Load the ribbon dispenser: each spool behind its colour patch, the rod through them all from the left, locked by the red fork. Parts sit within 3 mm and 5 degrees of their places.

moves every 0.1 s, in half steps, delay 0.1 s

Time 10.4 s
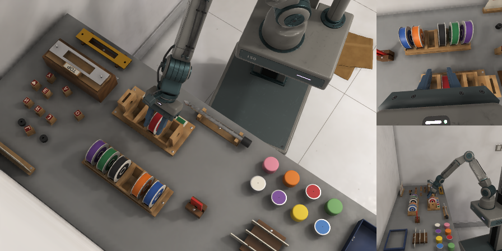C567 R473830380467582454418500557037e525731471

R482500385496500503500
R496498387
R513498389
R534496394498502502500
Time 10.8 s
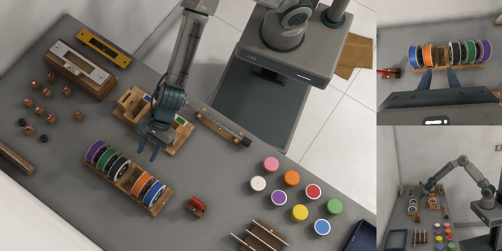C567 R471830357467581452418500557037e520740456

R546498409496502503500
R549498431
R538498456
R521498479
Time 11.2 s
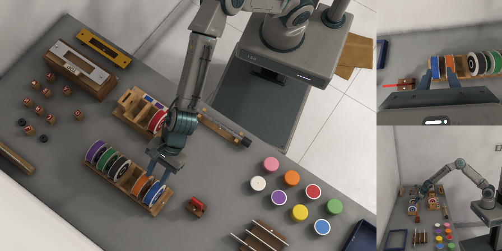C567 R479830342466580452419500558037e524743445

R509498493
hold
hold
hold
R493516491
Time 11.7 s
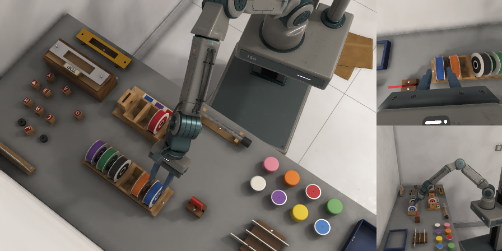C567 R480829341465580452419500558037e525742444

R485532480500498500500
R482544474
R485536478
R492520487
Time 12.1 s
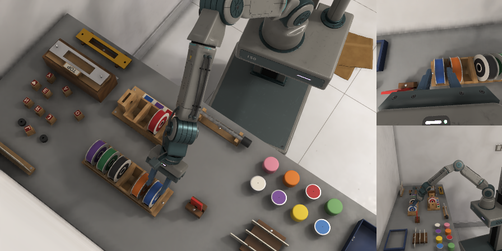C567 R477836337466581451418500557037e522749440

hold
R498500500
R500500502500500500462
R500500500
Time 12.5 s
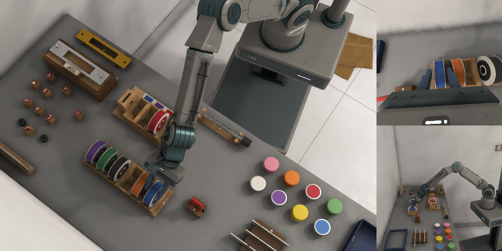C567 R477837336466580451418500557037e522750439

hold
hold
hold
hold
R503478504
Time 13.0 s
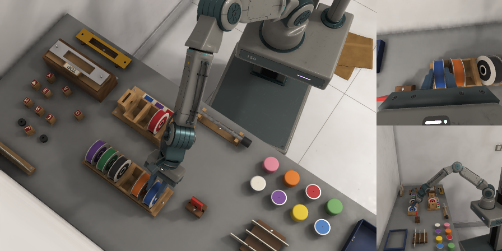C567 R477837336466580451418500557025e522750439

R508454511
R521432531
R532426552
R534424570502500500500
